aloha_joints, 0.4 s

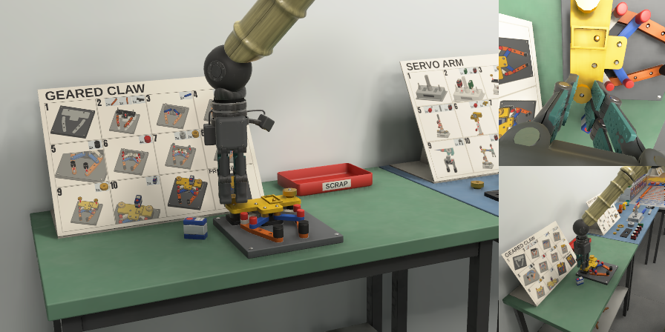R joints 124 -9 6 78 0 -45 146, 878 -64 833, 1 0 -100, -71 71 0, 23. Torso joints 568. Base. Camera 55 869 1188, 62 -74 -24, -77 -63 -4
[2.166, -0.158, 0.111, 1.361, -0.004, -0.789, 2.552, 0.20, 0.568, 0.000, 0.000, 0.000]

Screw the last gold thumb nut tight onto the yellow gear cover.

[2.165, -0.156, 0.112, 1.361, -0.006, -0.789, 2.547, 0.30, 0.568, 0.000, 0.000, 0.000]
